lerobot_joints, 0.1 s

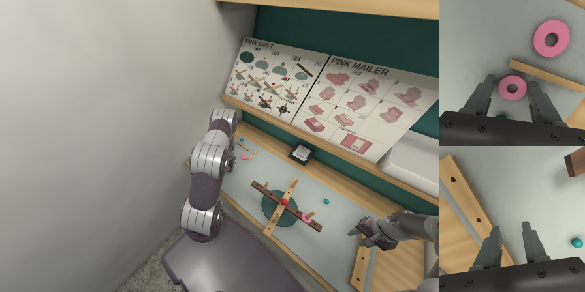R joints 12 34 32 80 0 34 0, 483 -278 100, 0 0 -100, 21 98 0, 34. L joints 29 39 37 85 0 19 -18, 397 377 21, 0 0 -100, -20 98 0, 56. Torso joints 800. Base. Camera 0 55 813, 47 46 -75, 70 -72 0
{"right_j1.pos": 12.1, "right_j2.pos": 34.0, "right_j3.pos": 31.7, "right_j4.pos": 79.8, "right_j5.pos": 0.2, "right_j6.pos": 34.2, "right_j7.pos": -0.2, "right_grip.pos": 37, "left_j1.pos": 29.2, "left_j2.pos": 39.3, "left_j3.pos": 36.6, "left_j4.pos": 85.2, "left_j5.pos": 0.1, "left_j6.pos": 18.7, "left_j7.pos": -18.0, "left_grip.pos": 59, "t1.pos": 799.6, "forward.pos": 0.0, "left.pos": 0.0, "turn_left.pos": 0.0}

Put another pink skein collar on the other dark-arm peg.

{"right_j1.pos": 12.1, "right_j2.pos": 34.0, "right_j3.pos": 31.7, "right_j4.pos": 79.8, "right_j5.pos": 0.2, "right_j6.pos": 34.2, "right_j7.pos": -0.2, "right_grip.pos": 37, "left_j1.pos": 29.3, "left_j2.pos": 39.1, "left_j3.pos": 36.6, "left_j4.pos": 85.3, "left_j5.pos": 0.1, "left_j6.pos": 18.9, "left_j7.pos": -18.0, "left_grip.pos": 17, "t1.pos": 799.6, "forward.pos": -0.1, "left.pos": -0.1, "turn_left.pos": 0.0}
